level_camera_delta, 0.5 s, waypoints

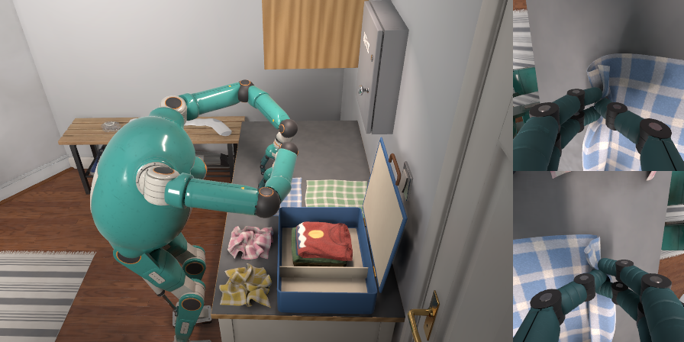R -14 1128 1353, -37 93 3, -93 -37 5, 0, tips 0 -1 144, 12 7 147, -12 1 143. L -6 1126 1510, -37 93 3, 93 37 -6, 0, tips 0 5 145, 12 -4 147, -12 -5 147. Base. Camera 1187, -3 59 80, 100 4 0

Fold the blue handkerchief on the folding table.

R523526499501500519500t500529478i500473485m500483490 L524525498500500520501t500480488i500517491m500517491 B500500500
